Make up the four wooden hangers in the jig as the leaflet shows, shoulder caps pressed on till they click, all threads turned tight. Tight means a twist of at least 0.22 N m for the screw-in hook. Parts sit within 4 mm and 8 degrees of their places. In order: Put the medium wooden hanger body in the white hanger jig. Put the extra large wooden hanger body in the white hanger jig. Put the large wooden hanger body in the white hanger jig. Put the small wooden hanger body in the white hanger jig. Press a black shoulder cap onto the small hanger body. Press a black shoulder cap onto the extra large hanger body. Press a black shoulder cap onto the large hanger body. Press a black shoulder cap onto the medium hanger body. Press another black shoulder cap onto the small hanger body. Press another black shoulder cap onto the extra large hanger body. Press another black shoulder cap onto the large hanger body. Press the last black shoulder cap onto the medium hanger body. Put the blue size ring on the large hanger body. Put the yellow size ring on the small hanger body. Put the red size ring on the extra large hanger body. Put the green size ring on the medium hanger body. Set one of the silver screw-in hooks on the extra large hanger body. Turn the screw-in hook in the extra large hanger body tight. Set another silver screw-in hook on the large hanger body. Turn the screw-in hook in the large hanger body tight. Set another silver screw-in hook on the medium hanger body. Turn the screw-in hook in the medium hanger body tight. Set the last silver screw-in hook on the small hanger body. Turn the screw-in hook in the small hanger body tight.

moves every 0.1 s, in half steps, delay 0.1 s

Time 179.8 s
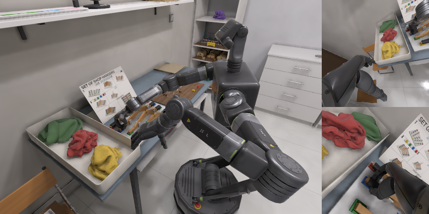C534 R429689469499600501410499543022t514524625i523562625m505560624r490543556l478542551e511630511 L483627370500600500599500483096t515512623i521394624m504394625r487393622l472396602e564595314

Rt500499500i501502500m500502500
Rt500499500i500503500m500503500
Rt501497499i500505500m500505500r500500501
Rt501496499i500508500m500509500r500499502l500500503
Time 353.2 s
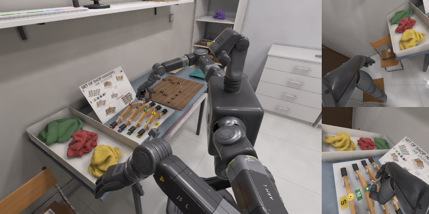C534 R467656494503599485401501487010t518529606i518565608m506544573r490540563l479539557e560597538 L464627324500600500598500482096t515512623i521394624m504394625r487393622l472396602e544595266

R501508497532512504500r500500502l500500502
R500504500519506504500r500500502
Rl501500502
hold
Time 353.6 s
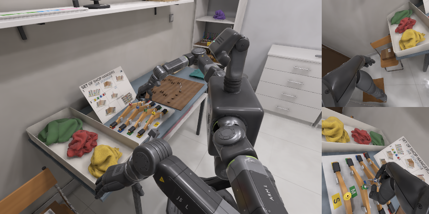C534 R467657494500600500400500493010t518529606i518565608m506544574r490540566l478539559e557596538 L464627323500600500598500482096t515512623i521394624m504394625r487393622l472396602e544595266

R500500500
R500500500500502500500
R500500500500526500500
R502500499499560498500e472510495 Le498500501
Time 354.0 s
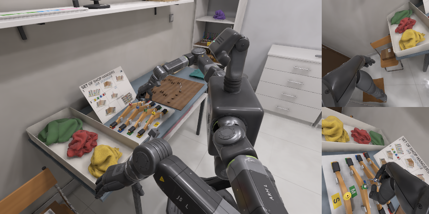C534 R467657494500600500400500496010t518529606i518565608m506544574r490540566l479539560e557596538 L464627324500600500598500482096t515512623i521394624m504394625r487393622l472396602e544595266

R502500499500586500500
R502500499500600500500
R500500500500604500500
R502500499500604500500e402482461
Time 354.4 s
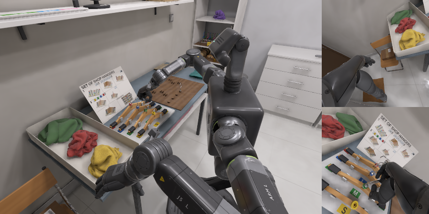C534 R468657494500600499416500554010t518529606i518565608m506544574r490540566l479539560e548596536 L464627324500600500598500482096t515512623i521394624m504394625r487393622l472396602e544595266

R502500499502604499500e403478455
R502498499502604499500
R502500499501604497500e419486449
R502500499501606497500
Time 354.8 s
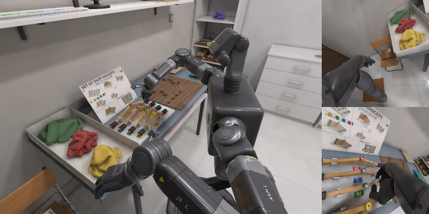C534 R468657494499600499475500597010t517529606i518565608m506544574r490540566l479539560e529594527 L463627323500600500598500482096t515512623i521394624m504394625r487393622l472396602e544595266

R502498499501566497500
R501500502499484498500
R501488504500432500500e541486528
R503466505500432500500e545476527
